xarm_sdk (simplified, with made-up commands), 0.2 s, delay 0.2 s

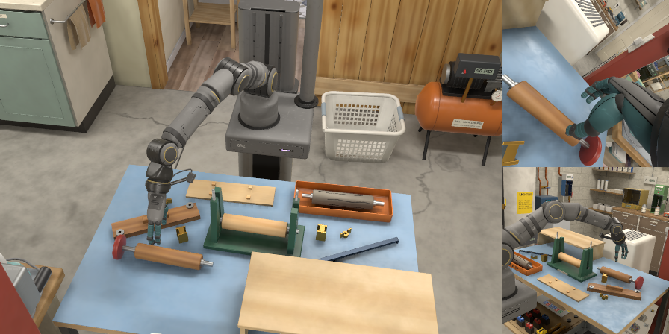R 659 -179 990, -1 -5 -100, 100 -3 -1, 55, tips 13 6 105, 20 73 105, 5 73 106. Base. Camera 1471 199 2024, -72 -12 -68, -16 99 0
arm.set_servo_cartesian([659.3, -178.9, 990.0, -179.7, 3.0, 88.1])
arm.set_gripper_position(576)
arm.move_thumb(12.7, 5.6, 104.6)
arm.move_index(20.4, 72.7, 105.3)
arm.move_middle(5.4, 73.0, 105.6)
base.move(0.0, 0.0, 0.0)

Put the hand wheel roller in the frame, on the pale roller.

arm.set_servo_cartesian([662.7, -184.1, 933.8, -180.1, 3.3, 87.9])
arm.set_gripper_position(573)
arm.move_thumb(12.7, 6.0, 104.6)
arm.move_index(20.4, 72.8, 105.3)
arm.move_middle(5.4, 73.1, 105.6)
base.move(-0.1, 0.0, 0.0)
